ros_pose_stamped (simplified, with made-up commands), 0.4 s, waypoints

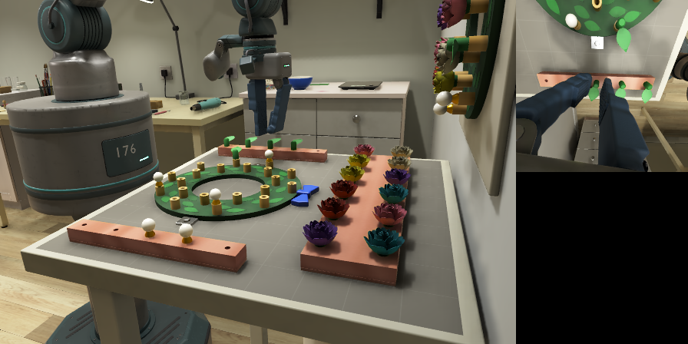R 527 46 861, 0 0 -100, -100 8 0, 18. Camera 942 -617 1024, -52 80 -31, 84 53 -5
pose: {position: {x: 0.5269, y: 0.0464, z: 0.8613}, orientation: {x: -0.679, y: 0.734, z: 0.000, w: 0.001}}
gripper: {position: 0.0182}

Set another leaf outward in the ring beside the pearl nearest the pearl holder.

pose: {position: {x: 0.5300, y: 0.0462, z: 0.8311}, orientation: {x: -0.679, y: 0.734, z: 0.001, w: 0.001}}
